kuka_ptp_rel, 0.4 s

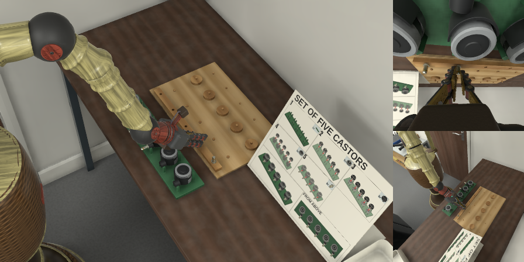R joints 1 20 60 79 -46 -28 -159, 697 85 53, 62 33 -71, -47 88 0, 9. Torso joints 262. Base. Camera 432 -1048 1491, 14 62 -77, 97 -23 -1

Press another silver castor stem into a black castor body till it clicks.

PTP_REL {A1 0.17, A2 -2.81, A3 -5.61, A4 7.72, A5 -0.08, A6 0.34, A7 20.17}
GRIP(0.0)
